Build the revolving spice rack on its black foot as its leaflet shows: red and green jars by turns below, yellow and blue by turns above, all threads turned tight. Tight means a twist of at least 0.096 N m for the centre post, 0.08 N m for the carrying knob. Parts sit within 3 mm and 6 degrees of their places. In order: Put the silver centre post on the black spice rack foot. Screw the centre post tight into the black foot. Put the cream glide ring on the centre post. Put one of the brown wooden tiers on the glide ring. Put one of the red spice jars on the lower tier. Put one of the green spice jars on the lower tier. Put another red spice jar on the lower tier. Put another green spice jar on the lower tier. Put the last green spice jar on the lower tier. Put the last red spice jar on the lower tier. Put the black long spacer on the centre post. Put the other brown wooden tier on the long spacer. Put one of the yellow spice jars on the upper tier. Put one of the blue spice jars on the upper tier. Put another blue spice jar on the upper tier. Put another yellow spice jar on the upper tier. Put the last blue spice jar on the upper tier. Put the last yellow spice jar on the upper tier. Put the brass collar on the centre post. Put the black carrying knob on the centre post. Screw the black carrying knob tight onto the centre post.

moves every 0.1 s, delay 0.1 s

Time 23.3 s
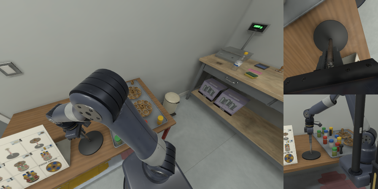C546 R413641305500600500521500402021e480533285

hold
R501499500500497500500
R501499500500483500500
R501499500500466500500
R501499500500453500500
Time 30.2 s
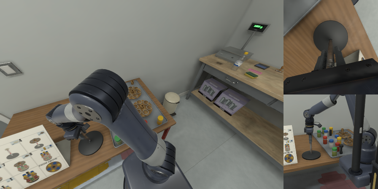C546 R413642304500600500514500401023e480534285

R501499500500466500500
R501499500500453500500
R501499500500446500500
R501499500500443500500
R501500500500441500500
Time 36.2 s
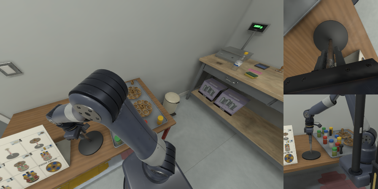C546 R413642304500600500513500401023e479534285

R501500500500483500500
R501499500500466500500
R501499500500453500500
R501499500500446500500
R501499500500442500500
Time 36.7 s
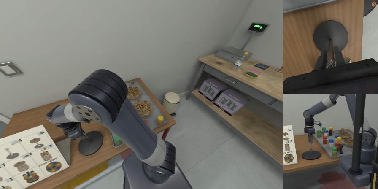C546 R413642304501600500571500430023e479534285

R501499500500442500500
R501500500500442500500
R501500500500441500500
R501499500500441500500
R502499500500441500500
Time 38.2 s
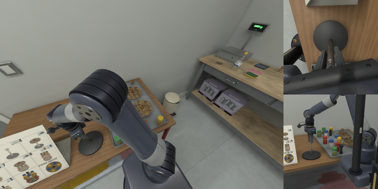C546 R413642304500600500427500568023e480534285

R501500500500441500500
R501499500500441500500
R501499500501441500500
R501499500501443500500
R501499500500448500500
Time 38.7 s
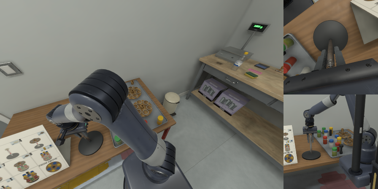C546 R413642304500600500410500456023e480534285

R501499500500459500484
R501500500500476500500
hold
hold
hold
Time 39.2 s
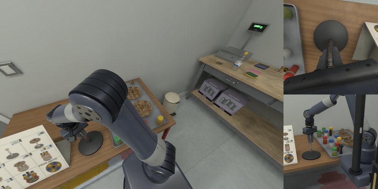C546 R413642304500600500435500424015e479534285

hold
R501500500500517500500
R501500500500535500500
R501500500500548500500
R501500500500556500500
R501500500500558501500
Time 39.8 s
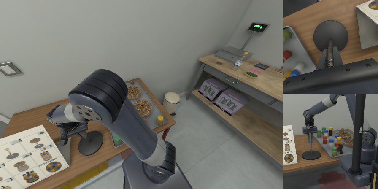C546 R413642304500600500402500480015e479534285

R501500500500559501500
R501500500500559500500
R501500500500557501500
R501500500500558501500
R501500500500558500500
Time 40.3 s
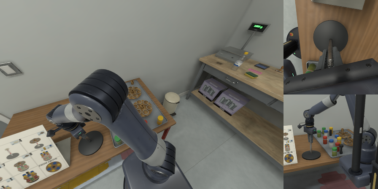C546 R413642304500600500437500578015e479534285

R501500500500559501500
R501500500500558501500
R501500500500559501500
R501500500500559501500
R501500500500559501500
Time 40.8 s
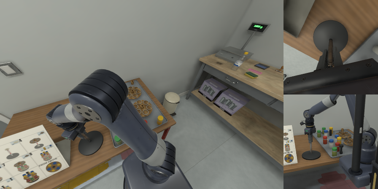C546 R413642304500600500541500591015e479534285

R501500500500558501500
R501500500501559501500
R501500500501559500500
R501500500501559500500
R501500500501558500500
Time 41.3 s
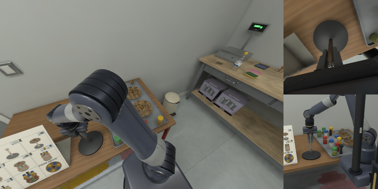C546 R413642304500600500600500505015e479534285

R501500500501559500500
R501500500501558500500
R501500500501558500500
R501500500501557500500
R501500500501550500500
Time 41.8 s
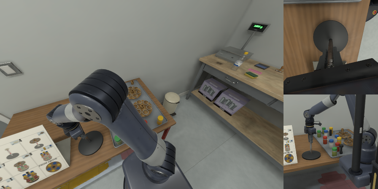C546 R413642304500600500550500414015e479534285

R501500500500541500510
R501500500500525500508
hold
R501499500
R501499500501497500500
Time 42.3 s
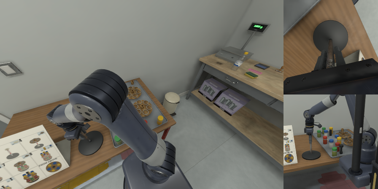C546 R413642304500600500513500401023e479534285

R501499500501483500500
R501499500500466500500
R501499500500452500500
R501500500500445500500
R502500500500442500500
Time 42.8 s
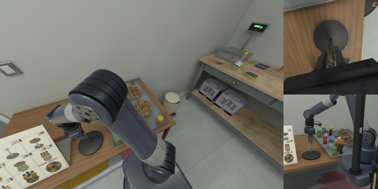C546 R413642304500600500572500431023e479534285

R502499500500442500500
R501499500500441500500
R501499500500442499500
R501500500500441499500
R501500500500442500500
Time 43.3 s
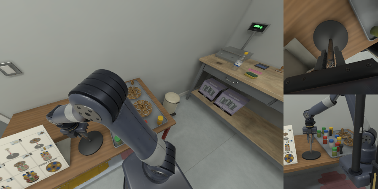C546 R413642304500600500594500533023e479534285

R501499501500441500500
R501499501500441500500
R501499500500440500500
R501499500500441500500
R501499500500441500500
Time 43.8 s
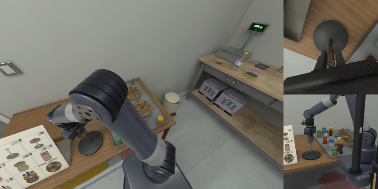C546 R413642304500600500512500599023e480534285

R501500500500442500500
R501500500500441500500
R501499500500441500500
R501499500501441500500
R501499500501443500500
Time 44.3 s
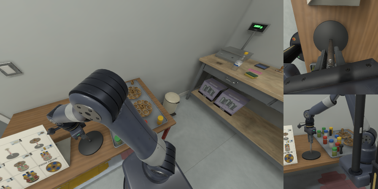C546 R413642304500600500417500556023e480534285

R501500500500448500500
R501500500500457500484
R501499500500476500500
R501499500500491500500
R501499500
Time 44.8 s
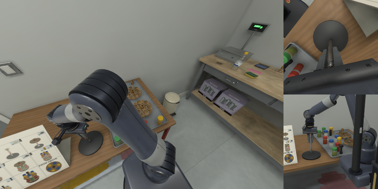C546 R413642304500600500400500497015e479534285

hold
hold
R501499500500517500500
R501499500500535500500
R501499500500547500500
R501499500500553500500
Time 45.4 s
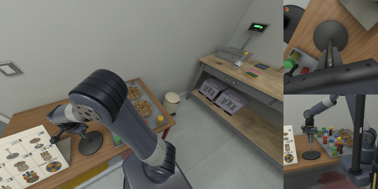C546 R413642304500600500405500531015e479534285

R501499500500556500500
R501499500500558500500
R501499500500559500500
R501499500500558501500
R501499500500558501500
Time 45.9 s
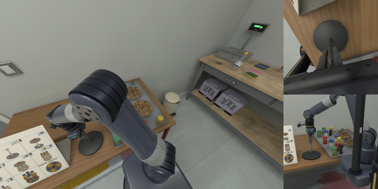C546 R413642304500600500481500598015e479534285

R501499500500557500500
R501499500500559500500
R501499500500557501500
R501499500500558501500
R501499499500558500500
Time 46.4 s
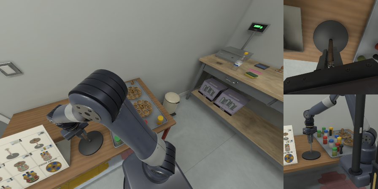C546 R413642304500600500570500571015e479534285

R501499499500558500500
R501499499500557500500
R501499499501550500500
R501499499501543500500
R501499500500533500500
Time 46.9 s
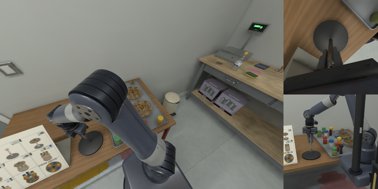C546 R413642304500600500595500468015e479534285

R501499500500523500500
R501499499501519500500
R501499499501518500500
R501499499500513500500
R501499499500509500500
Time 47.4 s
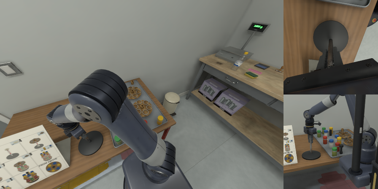C546 R413643304500600500574500433015e479534285

R501499499500507500500
R501499499500506500500
R501499499500506500500
R501499500500507500500
R501499500500507500500
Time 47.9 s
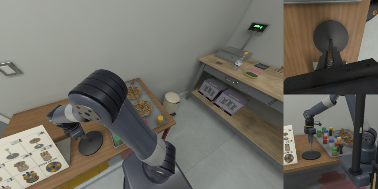C546 R413643304500600500565500424015e479534285

R501499500500506500500
R501499500500506500500
R501499500500499500500
hold
hold
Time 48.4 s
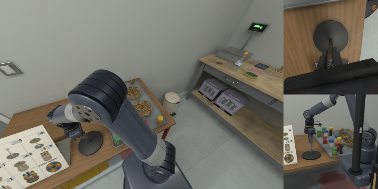C546 R413643304500600500561500421015e479534285

hold
hold
R501499500500500500516
hold
hold
hold
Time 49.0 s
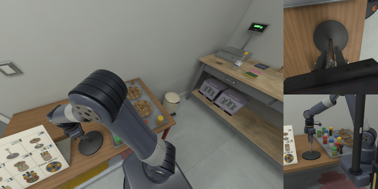C546 R413642304500600500561500421031e479534285

hold
hold
R502487500
R502474501
R501464502
R501460503
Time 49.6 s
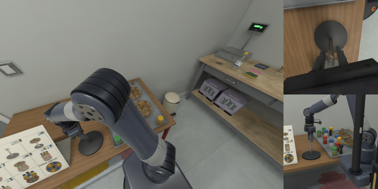C546 R414635305500600500561500421031e484531284

R503458509502501498500
R506462518503501496500
R509485534505503493500
R512508549507505490500
R513520557508505488500
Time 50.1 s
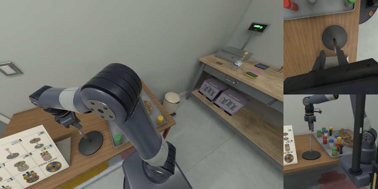C546 R416620316508600505559500419031e484532287

R514520557508505488500
R515520556508505488500
R515520555508505488529
R514520555508504488500
R514520556508504488500
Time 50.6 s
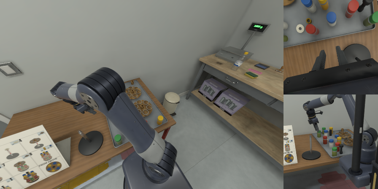C546 R423631346531594517550499414036e472543301

R514519556508505487500
R514518554507505487500
R514519555507504487500
R514520555507504488500
R514521551506504488500
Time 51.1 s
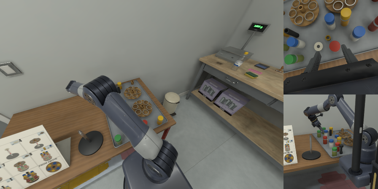C546 R430641376554581524543499409060e461563318

R512523544505504489500
R508528530504502493500
R505531515503501496500
R502528505
R501525502
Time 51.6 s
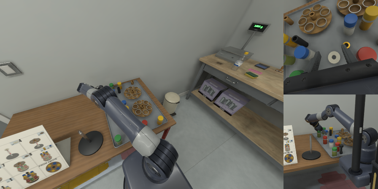C546 R434656392566571526537499407060e456584327

R501514500
R501505500
hold
hold
R501510499
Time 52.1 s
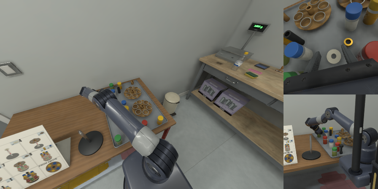C546 R434661393566571526537500407060e456586328

R501520499
R501521499
R501514500
R501508500
hold
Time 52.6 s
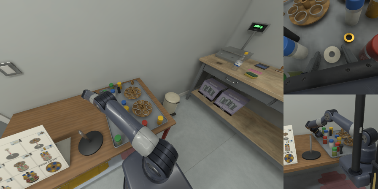C546 R434670392566570526537500407060e454591329

hold
hold
R501500499500500501475
hold
hold
hold
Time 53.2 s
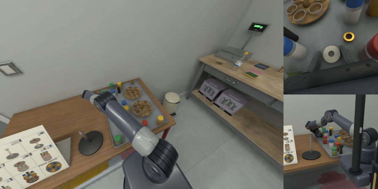C546 R434670392566571526537500407045e454591329

hold
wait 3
R501488500
R501474499500499500500
R500461496500498500500
R500458491500497500500
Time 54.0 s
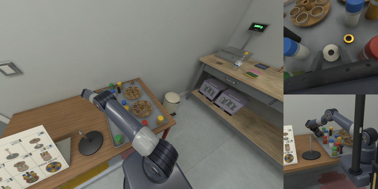C546 R434663392565571527538500408044e456584327

R498457484500494500500
R497459477500491500500
R494463468500488500500
R492465459500485500500
R490471452500482500500
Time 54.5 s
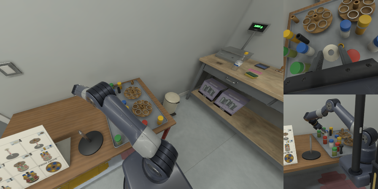C546 R431641380560571538553500415044e460560313

R489476448499480500500
R489479446499480500500
R489480445500479500500
R489481446500479500500
R488480445499479500500
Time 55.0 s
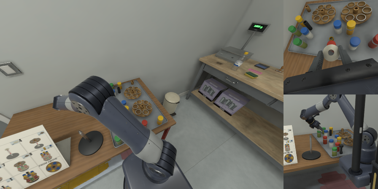C546 R425629352541571558581500442044e469542291

R488480446499480500500
R488482447500481500500
R487483445500480500500
R487484445500480500500
R490490453499482500500
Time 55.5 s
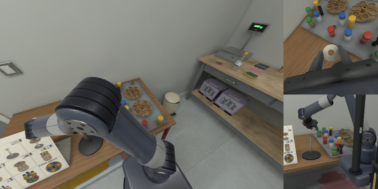C546 R417619322516571569597500477044e480532275

R492498461499485500500
R494508474500490500500
R497515486500495500500
R499512494499498500500
hold
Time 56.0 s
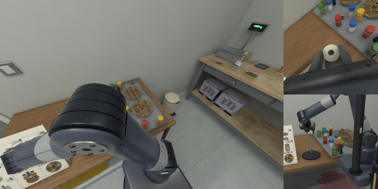C546 R414622306502571571600500497044e482532270

hold
hold
hold
R501501500
R501504499
R501505499
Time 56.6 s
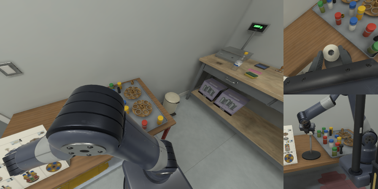C546 R414623306502571570600500497044e481532269

R501504500
R501504500
R501504500
R501504500
R501504500
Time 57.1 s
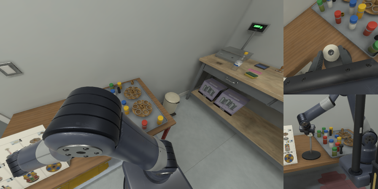C546 R414626305502571570600500497044e480533269

R501505500
R501505501
R501504501
R501503500
R501502500
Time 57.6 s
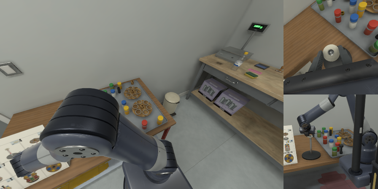C546 R414628305502571570600500497044e478533269

R501503500
R501503500
R501503500
R501502501
hold
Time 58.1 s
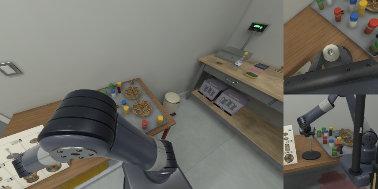C546 R414630305502571570600500497044e477534269

hold
hold
R501511500
R501523500
R500530500
R501532500
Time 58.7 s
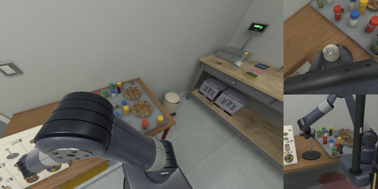C546 R414637306503571570600499497044e472537269

R501533500
R501533500500499501500
R501532500
R501532500
R500528500
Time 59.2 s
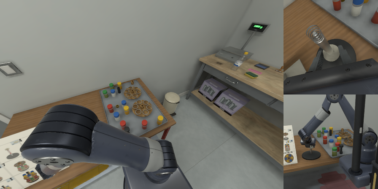C546 R414655306502571571600500498044e461546268

R501525500
R501517500
R501510500
R500504500
R501501500500500500511
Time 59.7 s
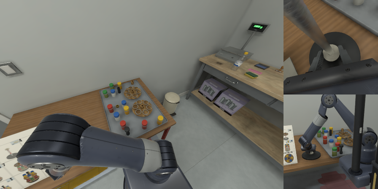C546 R414665305502571571600500498044e456550268

hold
hold
hold
hold
hold
R501487501
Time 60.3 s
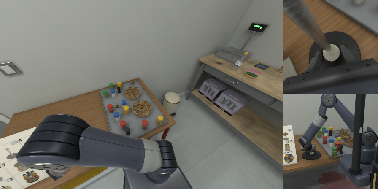C546 R414665305502571571600500498054e456551267

R501473501
R501463500
R501459501
R501457501
R502456501
